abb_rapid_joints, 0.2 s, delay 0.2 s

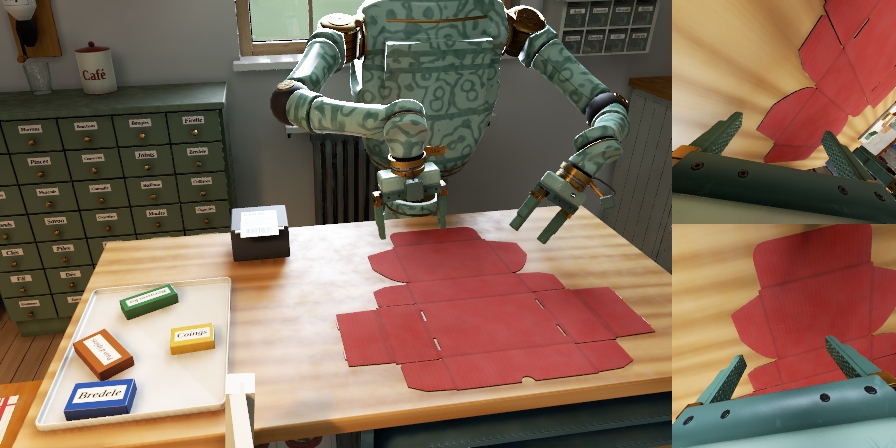R joints 78 32 -73 81 110 -107 -100, 558 -178 95, 1 11 -99, 1 99 11, 110. L joints 61 29 -59 80 107 -83 83, 546 83 55, 3 -56 -83, 36 -77 53, 110. Torso joints 322. Base. Camera 1484 -468 593, -88 13 -45, 16 99 -2
T_ROB_R: MoveAbsJ [77.6,32.4,-72.7,80.7,110.5,-107.1,-100.1], vmax, fine, tool0;
T_ROB_R: g_MoveTo 110.0;
T_ROB_L: MoveAbsJ [61.2,28.9,-59.4,79.7,106.7,-83.5,83.1], vmax, fine, tool0;
T_ROB_L: g_MoveTo 110.0;
Set_torso [322.2];
Set_base [0.0,0.0,0.0];

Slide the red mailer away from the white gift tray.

T_ROB_L: MoveAbsJ [72.6,13.9,-69.3,69.6,105.8,-97.6,86.4], vmax, fine, tool0;
Set_base [-0.1,-0.1,0.0];
